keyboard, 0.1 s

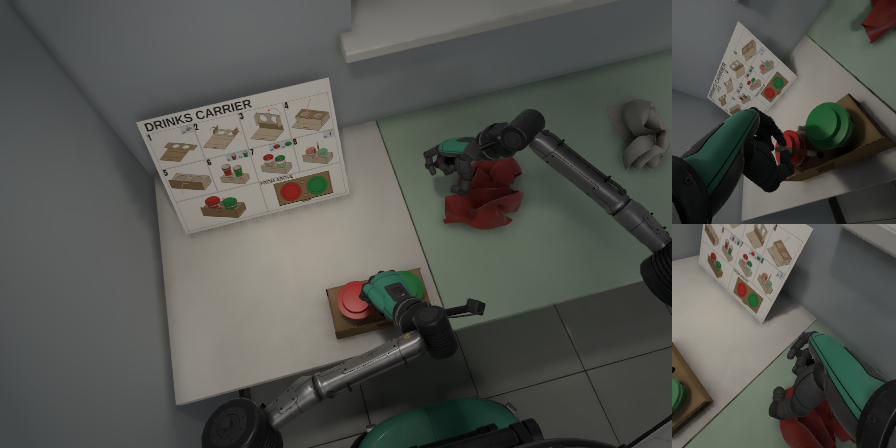R 179 862 491, -17 92 -34, -59 18 79, 31, tips 16 15 107, 16 78 108, 6 43 74, -10 40 66, -21 39 60. L 40 899 248, -28 96 -2, 33 8 -94, 0, tips 18 -35 106, 19 -55 108, 7 -44 67, -10 -41 60, -21 -40 54. Base. Camera 1035, -5 90 42, 100 5 0

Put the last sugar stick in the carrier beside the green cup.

R> x1 L> f2 q2
